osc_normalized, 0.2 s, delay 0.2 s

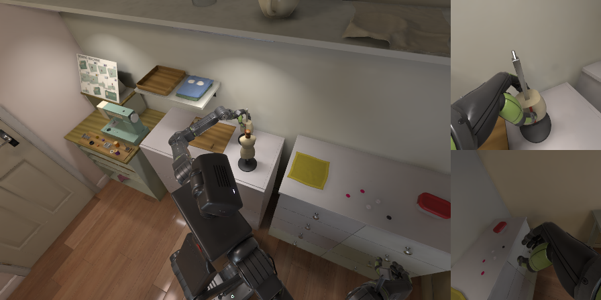R 404 -459 339, 70 42 -58, 51 -86 -1, 27, tips 15 26 124, 21 68 126, 4 68 125, -12 68 121, -28 71 110. L 550 456 173, 31 -35 -88, -88 -46 -12, 49, tips 15 -12 125, 24 -76 125, 6 -77 125, -10 -43 56, -22 -42 51. Base. Camera -50 -282 1147, 30 53 -80, 82 -57 -7

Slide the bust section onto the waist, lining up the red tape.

[0.000, 0.000, 0.000, 0.000, 0.000, 0.000, 0.44, 0.000, 0.000, 0.000, 0.000, 0.000, 0.000, 0.000, 0.000, 0.000, 0.000, 0.000, 0.000, 0.000, 0.000, 0.000, -0.069, 0.078, 0.058, 0.021, 0.017, 0.057, -1.00, 0.000, 0.050, -0.002, 0.000, -0.056, 0.001, 0.000, -0.064, 0.000, 0.001, -0.003, 0.017, 0.002, 0.004, 0.015, 0.000, 0.000, 0.000]
